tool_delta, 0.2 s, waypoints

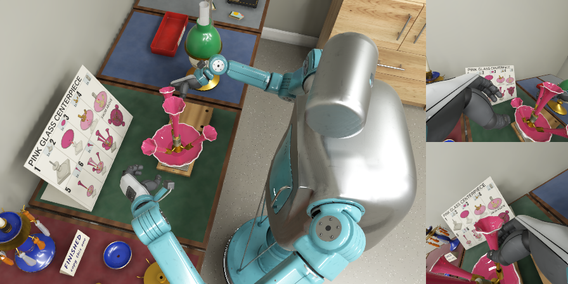R -109 1107 835, -37 32 -87, -80 36 47, 14, tips 15 33 125, 24 62 125, 7 63 126. L -143 961 492, 29 65 70, 92 0 -38, 40, tips 15 -19 125, 24 -74 126, 6 -75 125. Base. Camera 1308, 3 85 53, 100 -4 0

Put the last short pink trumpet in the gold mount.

R488500511500500500487t501511497i499495498m500494498 L500500499500500500499t500500500i500500500m500500500 B500500500
